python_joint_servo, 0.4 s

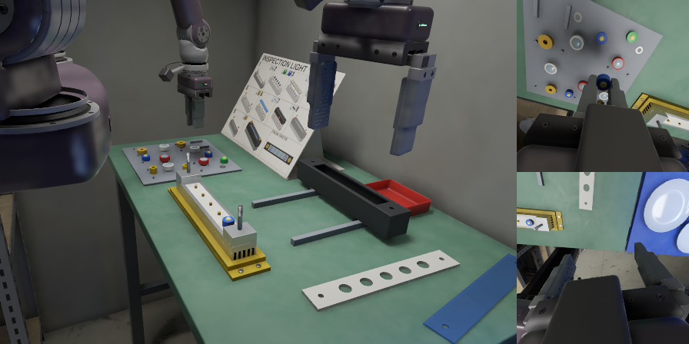R joints 25 9 17 110 0 44 -42, 368 -332 288, 0 1 -100, 28 -96 -1, 94. L joints 21 38 21 102 0 19 -10, 410 326 112, 0 0 -100, 20 -98 0, 21. Torso joints 832. Base. Camera 81 -643 405, 44 81 -39, 89 -46 5
right.servo_j([0.439, 0.162, 0.295, 1.918, 0.006, 0.769, -0.731])
right.gripper.move(0.094)
left.servo_j([0.374, 0.655, 0.361, 1.783, -0.003, 0.337, -0.173])
left.gripper.move(0.021)
torso.move(0.832)
base.move(0.000, 0.000, 0.000)

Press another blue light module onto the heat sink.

right.servo_j([0.440, 0.162, 0.295, 1.918, 0.007, 0.769, -0.732])
left.servo_j([0.212, 0.530, 0.394, 1.916, 0.015, 0.301, -0.346])
left.gripper.move(0.000)
